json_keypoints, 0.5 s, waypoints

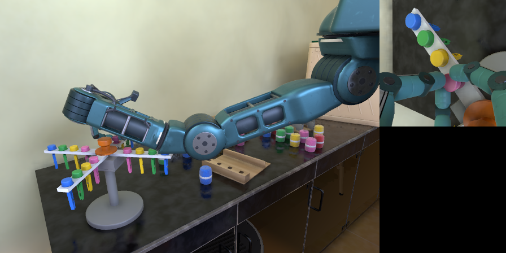R 586 314 225, 47 -42 -78, -58 52 -62, 11, tips 0 -6 146, 15 9 151, -15 9 151. Base. Camera -79 630 475, 69 -65 -32, -69 -72 -4
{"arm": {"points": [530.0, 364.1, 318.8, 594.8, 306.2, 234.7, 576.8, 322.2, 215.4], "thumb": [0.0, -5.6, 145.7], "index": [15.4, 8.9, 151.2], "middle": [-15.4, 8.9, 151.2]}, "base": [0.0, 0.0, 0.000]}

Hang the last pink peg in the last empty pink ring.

{"arm": {"points": [532.6, 362.0, 300.4, 594.0, 306.9, 212.7, 582.4, 317.4, 200.3], "thumb": [0.0, -5.4, 145.6], "index": [-1.4, -1.0, 141.3], "middle": [1.5, -1.0, 141.4]}}
